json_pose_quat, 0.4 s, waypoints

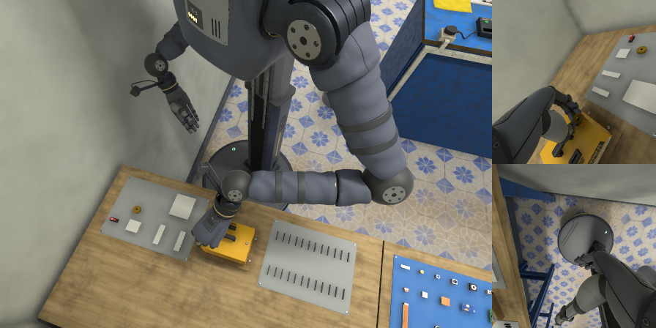R 175 -112 71, 9 92 -37, -8 -36 -93, 96, tips 15 -12 123, 21 106 124, 4 106 125, -13 107 122, -28 104 102. L 390 213 101, 0 0 -100, -100 3 0, 2, tips 4 -40 121, 24 -60 125, 7 -55 123, -10 -43 56, -22 -42 51. Base. Camera 424 392 847, -31 -30 -90, -68 73 -1
{"right": {"position": [0.175, -0.112, 0.071], "rotation": [0.561, -0.825, 0.061, -0.014], "gripper": 0.096, "thumb": [0.015, -0.012, 0.123], "index": [0.021, 0.106, 0.124], "middle": [0.004, 0.106, 0.125], "ring": [-0.013, 0.107, 0.122], "little": [-0.028, 0.104, 0.102]}, "left": {"position": [0.390, 0.213, 0.101], "rotation": [0.003, -0.696, 0.718, 0.000], "gripper": 0.002, "thumb": [0.004, -0.040, 0.121], "index": [0.024, -0.060, 0.125], "middle": [0.007, -0.055, 0.123], "ring": [-0.010, -0.043, 0.056], "little": [-0.022, -0.042, 0.051]}, "base": [0.000, 0.000, 0.000]}

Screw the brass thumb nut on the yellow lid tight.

{"left": {"position": [0.388, 0.212, 0.102], "rotation": [-0.001, -0.670, 0.742, 0.001], "gripper": 0.000, "thumb": [0.018, -0.067, 0.108], "index": [0.020, -0.040, 0.117], "middle": [0.005, -0.041, 0.116], "little": [-0.021, -0.041, 0.052]}, "base": [0.000, 0.000, -0.001]}
